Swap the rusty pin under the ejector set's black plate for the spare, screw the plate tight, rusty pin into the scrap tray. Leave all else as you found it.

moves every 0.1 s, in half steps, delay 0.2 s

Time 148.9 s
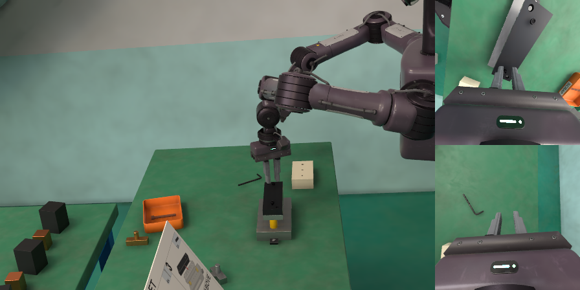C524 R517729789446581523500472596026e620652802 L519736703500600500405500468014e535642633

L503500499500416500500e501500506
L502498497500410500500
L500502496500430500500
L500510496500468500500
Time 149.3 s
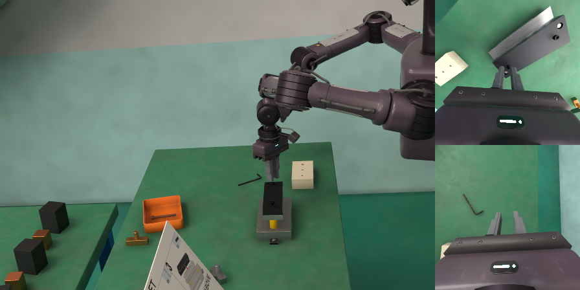C524 R517729789446581523500472596026e621652802 L519736706500600499436500423014e535642637

L501516498
L503516499
L502512497
hold
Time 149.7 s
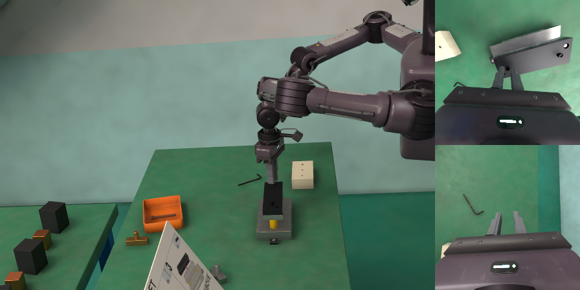C524 R517729789446581523500472596026e620652802 L519739706501600499456500410014e534646637

hold
L502498497502500501485
hold
hold
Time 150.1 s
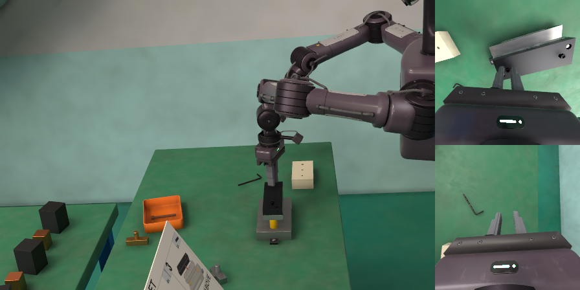C524 R517729789446581523500472596026e621652802 L519740705500600500455500410014e534647637

hold
hold
hold
hold
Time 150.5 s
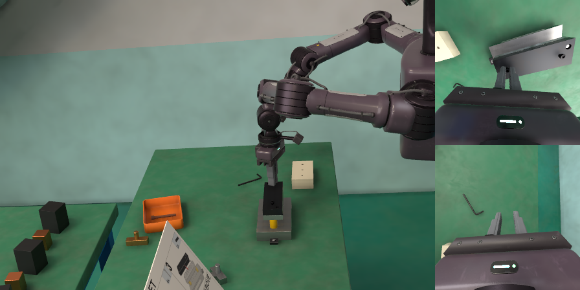C524 R517729789446581523500472596026e621652802 L519740705500600500455500411008e534647636

hold
L503500499500546500500
L503500499500592500500e507476514
L501500498500606500500
L501500498500608500500
L501500498500608500500e509476515
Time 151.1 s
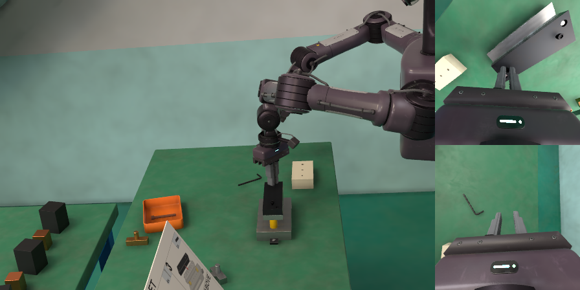C524 R517729789446581523500472596026e620652802 L519740705500600500415500448008e535642638

L501500498500608500500
L501500498500608500500
L501500498502608501500e514472519
L499500497502608501500e510480514
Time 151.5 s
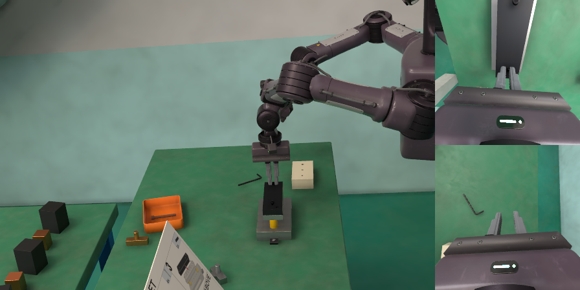C524 R517729789446581523500472596026e620652802 L519740705500600500402501519007e536638640

L498500499502608501500e503498507
L498500499500608500500e500504504
L498500499502608501500e500504504
L498500499502608501500e501500503
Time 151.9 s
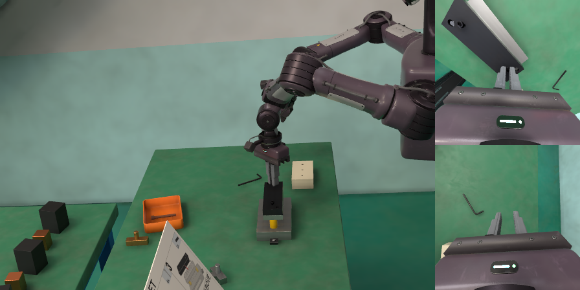C524 R517729789446581523500472596026e620652802 L519740705500600500448500586007e538634642

L498500499502608501500e499504502
L498500499502608501500e498506503
L499500502502606501500e498506503
L499500502502606501500e498506503
